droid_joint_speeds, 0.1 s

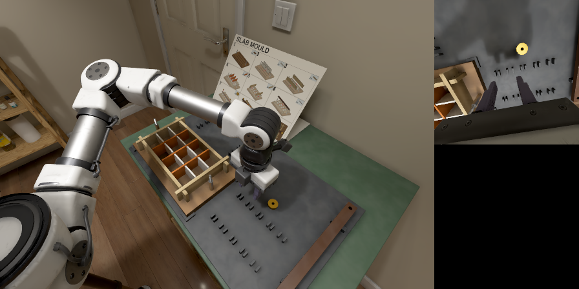R joints -52 106 86 120 73 86 -68, 642 -68 103, -1 0 -100, 1 -100 0, 42. Torso joints 603. Base. Camera 412 -240 596, 40 53 -74, 77 -64 -4

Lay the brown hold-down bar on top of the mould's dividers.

[0.71, 0.00, 0.16, -0.33, 0.03, -0.05, -0.35, 0.62, -0.004, 0.000, 0.000, 0.00]
